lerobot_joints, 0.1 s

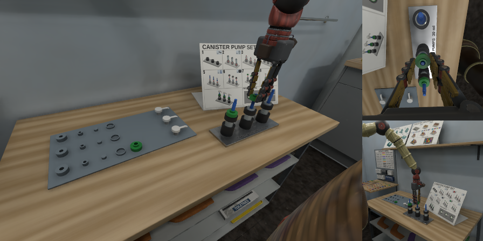R joints 24 32 36 82 1 30 -126, 572 -237 156, 0 1 -100, -98 -19 0, 35. Torso joints 409. Base. Camera 156 201 397, 76 -29 -57, -32 -95 6
{"j1.pos": 24.0, "j2.pos": 31.9, "j3.pos": 36.4, "j4.pos": 81.5, "j5.pos": 1.2, "j6.pos": 29.8, "j7.pos": -125.8, "grip.pos": 27, "t1.pos": 408.8, "forward.pos": 0.0, "left.pos": 0.0, "turn_left.pos": 0.0}

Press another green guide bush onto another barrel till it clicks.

{"j1.pos": 25.5, "j2.pos": 35.5, "j3.pos": 35.9, "j4.pos": 78.8, "j5.pos": 6.5, "j6.pos": 31.9, "j7.pos": -131.8, "grip.pos": 19, "t1.pos": 408.8, "forward.pos": 0.0, "left.pos": 0.1, "turn_left.pos": 0.0}
